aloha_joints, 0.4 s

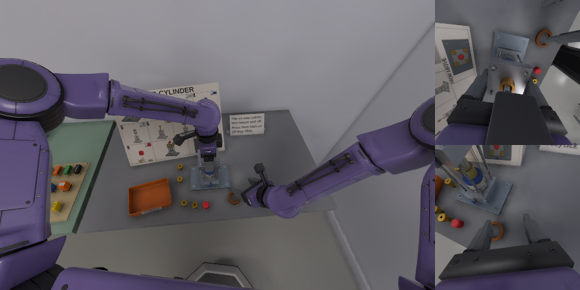R joints 120 15 24 129 -16 43 124, 434 -58 55, 52 45 -73, 66 -76 0, 65. L joints 119 20 50 99 -44 -70 2, 489 77 140, 0 0 -100, -98 -19 0, 76. Torso joints 821. Base. Head 6 51. Camera 126 8 681, 62 6 -78, 10 -99 0
[2.079, 0.350, 0.867, 1.725, -0.774, -1.224, 0.039, 0.81, 2.090, 0.264, 0.421, 2.246, -0.277, 0.750, 2.165, 0.70, 0.821, 0.000, 0.000, 0.000, 0.102, 0.899]

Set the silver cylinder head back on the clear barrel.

[2.085, 0.351, 0.869, 1.724, -0.765, -1.232, 0.037, 0.98, 2.090, 0.264, 0.421, 2.246, -0.277, 0.751, 2.165, 0.70, 0.821, 0.000, 0.000, 0.000, 0.102, 0.898]
